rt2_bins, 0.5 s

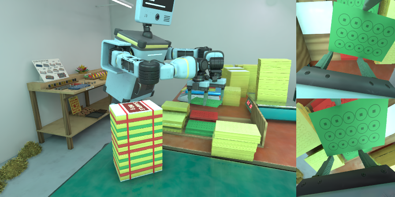R 492 -91 155, 1 -4 -100, 100 2 1, 76. L 546 38 155, 1 2 -100, -100 -2 -1, 75. Base. Camera 862 -1055 464, -57 78 -27, 81 59 -2

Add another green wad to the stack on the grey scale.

0 107 197 179 128 127 105 79 119 191 179 129 128 104 79 128 128 128
